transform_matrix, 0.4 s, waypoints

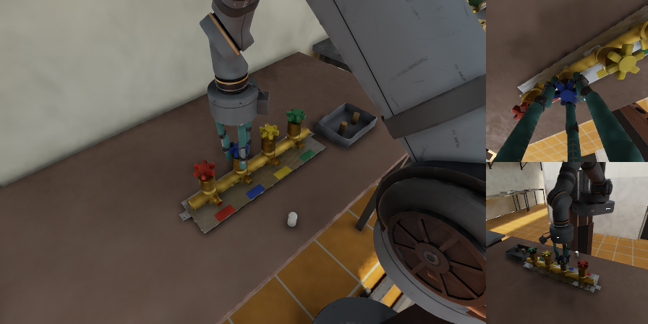R 439 -341 95, 0 0 -100, -58 -82 0, 38. Base. Camera 364 92 552, 10 -67 -74, -99 -9 -6
matrix: 0.817 -0.576 0.000 0.439 -0.576 -0.817 -0.002 -0.341 0.001 0.002 -1.000 0.095; gripper: 0.038
base: 0.000 0.000 0.000

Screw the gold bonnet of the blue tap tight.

gripper: 0.058
